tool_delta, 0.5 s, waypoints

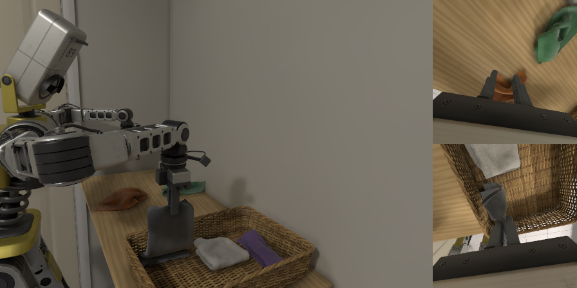R -104 336 723, -1 100 3, 50 3 -87, 8. L -384 369 1356, 20 98 -2, 82 -18 -55, 30. Base. Camera 532, 1 21 98, 100 -4 0

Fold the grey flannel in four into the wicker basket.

R501541530507500500497 L500500500 B500500500
